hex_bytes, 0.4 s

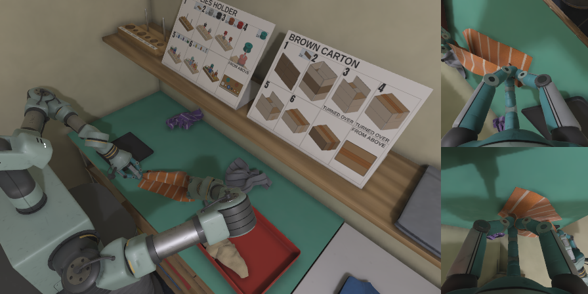R -58 988 715, -33 76 55, -94 -33 -11, 0, tips 0 -8 144, 3 5 143, -6 0 141. L -295 987 773, 56 82 -5, -77 50 -39, 1, tips 0 7 147, 8 3 148, 6 -8 143. Base. Camera 1043, 4 71 70, 100 -6 0

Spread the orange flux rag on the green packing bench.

85A7E583D800800800DEA80080080080080080080080080080E849847800800800B5D800800800800800800800800800800800800
